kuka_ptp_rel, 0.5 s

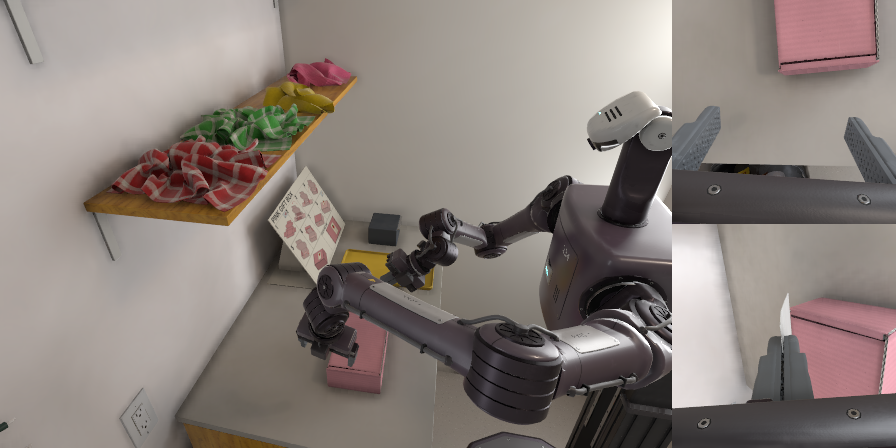R joints 29 28 -31 122 -84 -78 -147, 528 -117 164, 76 1 -65, -65 -1 -76, 0. L joints 117 40 -119 85 -58 29 42, 595 172 211, 13 -35 -93, -97 13 -19, 100. Torso joints 761. Base. Camera 403 752 911, 22 -82 -53, -97 -23 -5

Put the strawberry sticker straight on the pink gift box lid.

R: PTP_REL {A1 1.11, A2 -9.21, A3 -7.74, A4 -5.12, A5 13.02, A6 -9.75, A7 -10.25}
R: GRIP(0.4)
L: PTP_REL {A1 -0.07, A2 -0.12, A3 -0.07, A4 -0.34, A5 0.01, A6 0.20, A7 -0.18}
